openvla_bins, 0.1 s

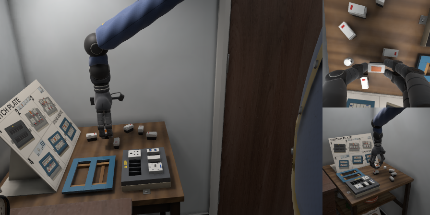R -229 97 1128, 3 92 39, 15 38 -91, 40, tips 0 -32 176, 15 30 178, -15 31 178. Base. Camera 567, -3 -93 -38

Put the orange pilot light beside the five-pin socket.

135 126 112 127 107 120 41 128 128 128 128 128 128 128 128 128 128 128 128
